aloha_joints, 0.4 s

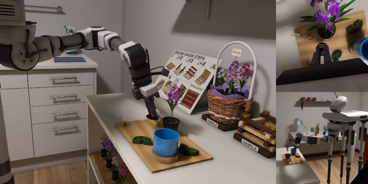R joints -13 99 91 124 105 84 -91, 574 -333 96, 34 -13 -93, -38 -93 -1, 11. Torso joints 624. Base. Camera -28 -829 398, 69 66 -28, 70 -71 6
[-0.220, 1.721, 1.595, 2.169, 1.836, 1.474, -1.593, 0.10, 0.624, 0.000, 0.000, 0.000]

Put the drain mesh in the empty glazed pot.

[0.065, 1.731, 1.534, 1.920, 1.635, 1.563, -1.609, 0.08, 0.624, 0.000, 0.000, 0.000]
